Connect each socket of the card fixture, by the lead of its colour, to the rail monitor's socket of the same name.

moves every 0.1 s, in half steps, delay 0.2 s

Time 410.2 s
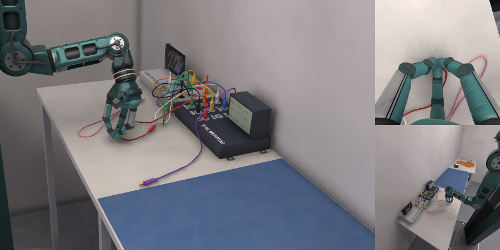C527 R457664555479597489424491565000t500492654i505503653m493504655e395608549

R466500523490508515500
R468500520494506513500
R473500516497504508500
R483500511
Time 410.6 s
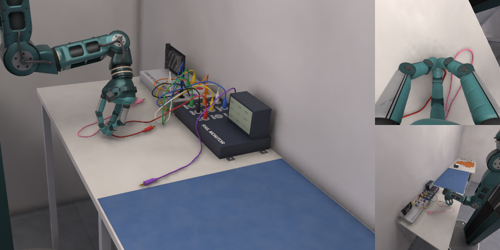C527 R451664559470594484429489569000t500492654i505503653m492504655e397609550

R493500503
hold
hold
hold
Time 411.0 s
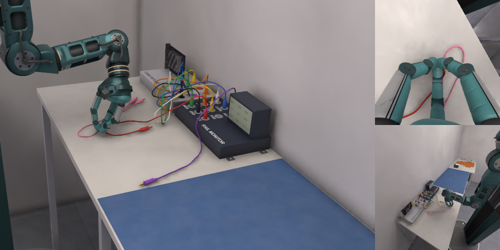C527 R447664562466593484430487571000t500492654i505503653m492504655e397609550

Rt500509494i491495493m512493491
Rt500497498i503502498m500500496
Rt500489499i511506500m492505498
Rt500488500i512507501m490505499
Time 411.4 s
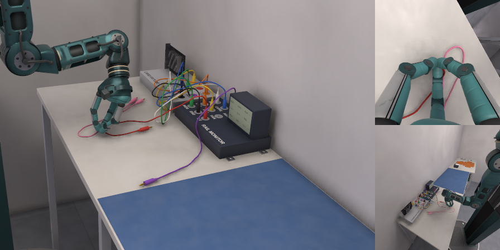C527 R447664562466593484430487571000t500492653i505503653m492504654e397609550

Rt500490501i512507501m491505500
Rt500497500i505503500m493504500
Ri501501500
Rt500501500
